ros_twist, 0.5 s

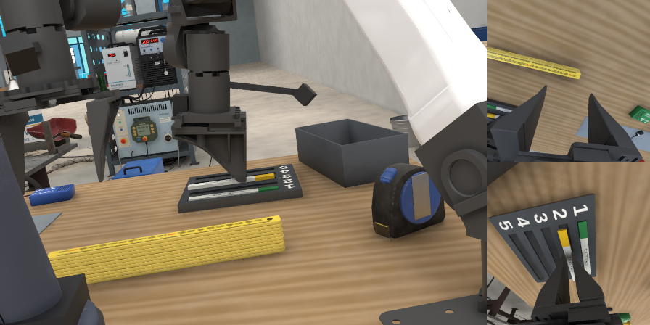R 458 -145 33, 5 13 -99, -99 12 -4, 11. L 261 48 107, -3 -3 -100, -1 100 -3, 75. Camera -226 -91 203, 97 -8 -22, -12 -98 -14

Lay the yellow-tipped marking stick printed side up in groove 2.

right_twist: {linear: {x: 0.000, y: 0.000, z: -0.009}, angular: {x: 0.00, y: 0.00, z: 0.00}}
right_gripper: {position: 0.006}
left_twist: {linear: {x: 0.000, y: 0.000, z: 0.000}, angular: {x: 0.00, y: 0.00, z: 0.00}}
left_gripper: {position: 0.075}
